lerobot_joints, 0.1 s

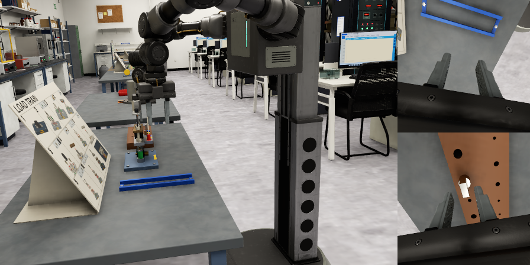R joints 93 45 -122 99 -59 -3 -122, 493 -357 869, 0 1 -100, 100 -8 -1, 35. L joints 109 34 -122 110 -65 8 -108, 500 263 991, 0 0 -100, -100 2 0, 42. Torso joints 794. Base. Camera 623 1394 1242, -21 -94 -25, -97 23 -5
{"right_j1.pos": 92.5, "right_j2.pos": 44.6, "right_j3.pos": -122.4, "right_j4.pos": 99.5, "right_j5.pos": -59.2, "right_j6.pos": -2.5, "right_j7.pos": -121.9, "right_grip.pos": 31, "left_j1.pos": 109.0, "left_j2.pos": 33.9, "left_j3.pos": -122.3, "left_j4.pos": 109.9, "left_j5.pos": -64.5, "left_j6.pos": 7.6, "left_j7.pos": -108.1, "left_grip.pos": 38, "t1.pos": 793.6, "forward.pos": 0.0, "left.pos": 0.0, "turn_left.pos": 0.0}

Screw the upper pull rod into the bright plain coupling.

{"right_j1.pos": 92.0, "right_j2.pos": 44.4, "right_j3.pos": -122.5, "right_j4.pos": 99.4, "right_j5.pos": -59.1, "right_j6.pos": -3.5, "right_j7.pos": -122.6, "right_grip.pos": 31, "left_j1.pos": 109.0, "left_j2.pos": 33.9, "left_j3.pos": -122.3, "left_j4.pos": 110.0, "left_j5.pos": -64.6, "left_j6.pos": 7.6, "left_j7.pos": -108.0, "left_grip.pos": 38, "t1.pos": 793.5, "forward.pos": 0.1, "left.pos": 0.0, "turn_left.pos": 0.0}
